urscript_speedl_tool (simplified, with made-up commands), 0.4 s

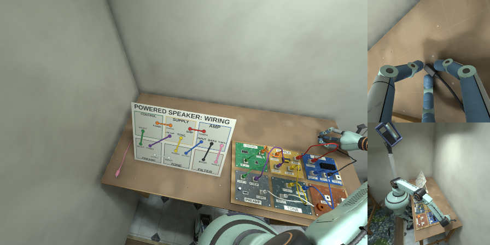R 738 735 376, -27 76 59, 32 65 -69, 22, tips 0 -19 146, 17 9 146, -17 9 146. Base. Camera 754, 0 84 54, 100 0 0

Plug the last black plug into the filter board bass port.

speedl(in_tool([0.002, 0.002, 0.001, 0.00, 0.00, 0.00]), a=5)
rq_move(238)
set_thumb([0.000, 0.011, 0.000])
set_index([-0.006, -0.005, 0.000])
set_middle([0.006, -0.005, 0.000])
set_base([0.000, 0.000, 0.000])
